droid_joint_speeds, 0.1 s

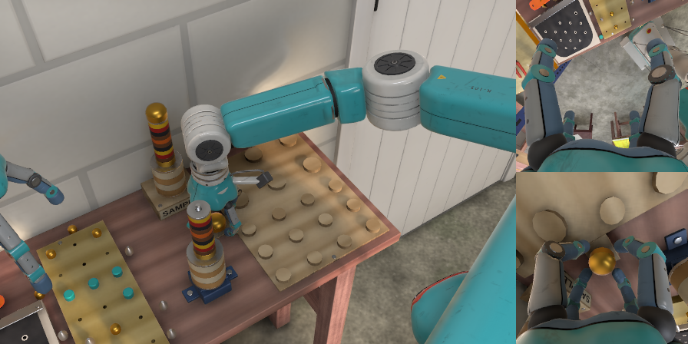R joints 76 21 -74 58 80 -81 -34, 552 -91 12, 0 0 -100, 10 100 0, 46, tips 0 -30 123, 30 0 123, 0 30 123, -29 0 123. L joints 119 58 -93 74 -60 99 -50, 508 249 373, 0 0 -100, 0 -100 0, 126, tips 0 73 123, 73 0 123, 0 -73 123, -73 0 123. Torso joints 431. Camera 109 336 819, 42 -52 -74, -79 -61 -2

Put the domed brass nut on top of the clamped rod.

[0.00, 0.00, 0.00, 0.00, 0.00, 0.00, 0.00, 0.64, 0.000, 0.000, 0.000, 0.000, 0.000, 0.000, 0.000, 0.000, 0.000, 0.000, 0.000, 0.000, 0.00, 0.00, 0.00, 0.00, 0.00, 0.00, 0.00, 0.00, 0.000, 0.000, 0.000, 0.000, 0.000, 0.000, 0.000, 0.000, 0.000, 0.000, 0.000, 0.000, 0.000]
